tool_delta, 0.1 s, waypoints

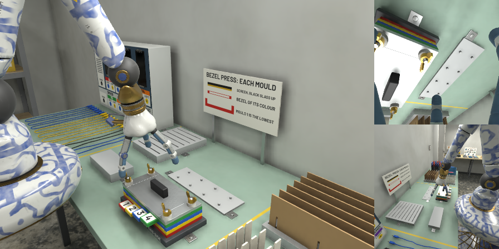R -115 367 714, 16 98 13, 77 -20 61, 142, tips 0 -86 145, 69 40 147, -69 40 147. Base. Camera 473, -1 35 94, 100 2 0

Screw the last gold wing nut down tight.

R492489487500500502488t500504502i490494500m510494500 B501500500
